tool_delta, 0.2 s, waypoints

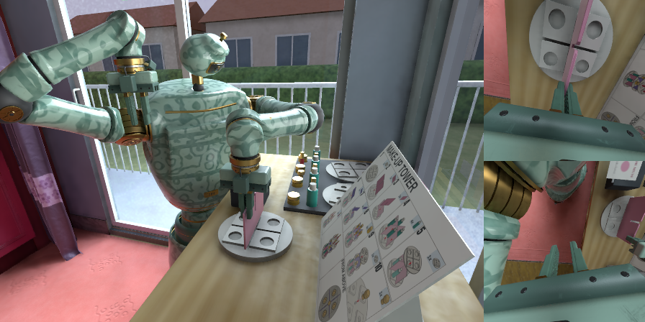R -273 139 669, 0 100 0, 100 0 -1, 23. L -1 349 535, 0 100 -1, 95 0 -31, 4. Base. Camera 469, -1 37 93, 100 4 0

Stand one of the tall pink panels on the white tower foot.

R500500500 L499500504500500500496 B500500500
